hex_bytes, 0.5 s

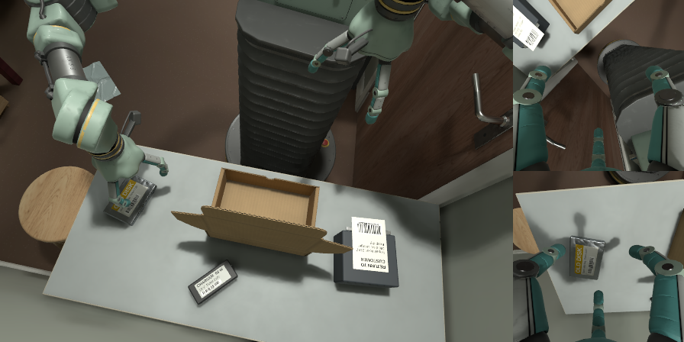R -247 637 245, 0 100 0, 71 0 -71, 103, tips 0 -62 147, 50 29 147, -50 29 147. L 201 432 366, 0 100 0, -94 0 33, 142, tips 0 82 147, 71 -41 147, -71 -41 147. Base. Camera 1534, 4 92 38, 100 -4 0

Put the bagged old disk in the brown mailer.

5E97BB9548117F79862DF80074F7EE9098927FE6F78927FE800800800800800800000800800800800800800800800800800800800
